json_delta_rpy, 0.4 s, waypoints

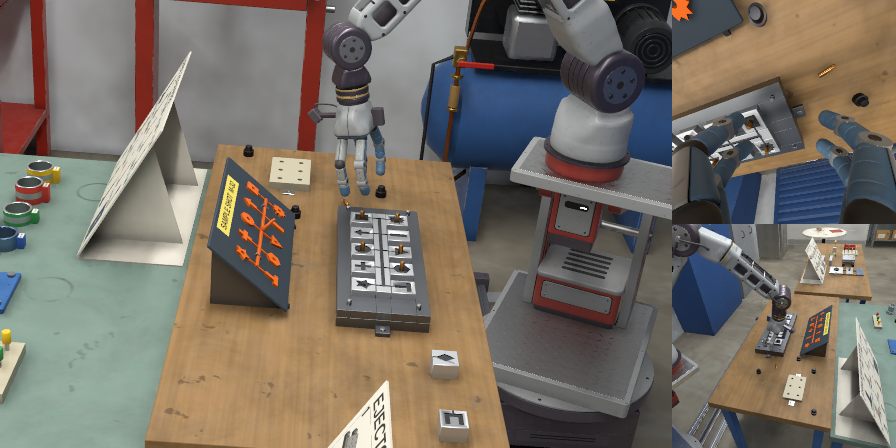R 675 -343 96, -1 22 -98, -100 -6 -1, 82, tips 18 -52 147, 18 47 147, -18 46 147, -18 -46 147. Base. Camera 2455 261 967, -83 -30 -46, -38 92 8

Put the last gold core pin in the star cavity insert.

{"arm": {"position": {"x": -33.7, "y": -17.7, "z": -6.3}, "rotation": {"roll": -4.5, "pitch": -0.1, "yaw": 41.7}, "grip": 0.41, "thumb": {"thumb_x": 0.0, "thumb_y": 13.8, "thumb_z": -8.1}, "index": {"index_x": 0.0, "index_y": -18.5, "index_z": -16.0}, "middle": {"middle_x": 0.0, "middle_y": -18.5, "middle_z": -16.0}, "ring": {"ring_x": 0.0, "ring_y": 18.4, "ring_z": -16.0}}}
